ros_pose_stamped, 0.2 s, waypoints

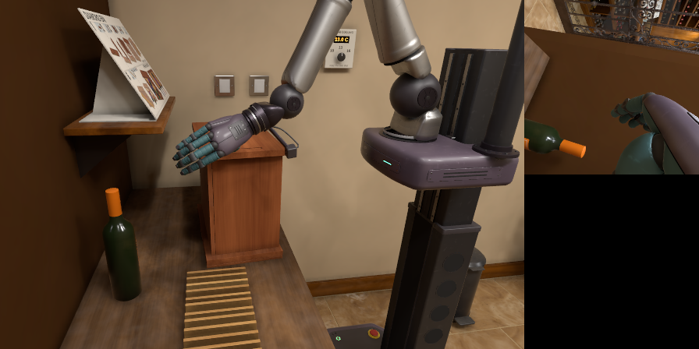R 594 54 383, 72 -41 -55, 50 87 1, 95, tips 15 -8 124, 21 102 125, 4 102 125, -13 102 122, -28 100 105. Base. Camera 580 775 631, -17 -92 -37, -99 17 2
pose: {position: {x: 0.5943, y: 0.0545, z: 0.3833}, orientation: {x: 0.231, y: 0.850, z: -0.118, w: 0.458}}
gripper: {position: 0.0952}
thumb: {thumb_x: 0.0145, thumb_y: -0.0082, thumb_z: 0.1239}
index: {index_x: 0.0210, index_y: 0.1021, index_z: 0.1251}
middle: {middle_x: 0.0038, middle_y: 0.1019, middle_z: 0.1252}
ring: {ring_x: -0.0126, ring_y: 0.1022, ring_z: 0.1218}
little: {little_x: -0.0280, little_y: 0.1003, little_z: 0.1045}
base: {forward: 0.0000, left: 0.0000, turn_left: 0.000}

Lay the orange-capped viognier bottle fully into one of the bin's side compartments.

pose: {position: {x: 0.5927, y: 0.0568, z: 0.3653}, orientation: {x: 0.378, y: 0.834, z: -0.084, w: 0.394}}
thumb: {thumb_x: 0.0146, thumb_y: -0.0073, thumb_z: 0.1240}
index: {index_x: 0.0209, index_y: 0.1021, index_z: 0.1251}
middle: {middle_x: 0.0039, middle_y: 0.1023, middle_z: 0.1252}
ring: {ring_x: -0.0125, ring_y: 0.1015, ring_z: 0.1217}
little: {little_x: -0.0284, little_y: 0.1017, little_z: 0.1038}
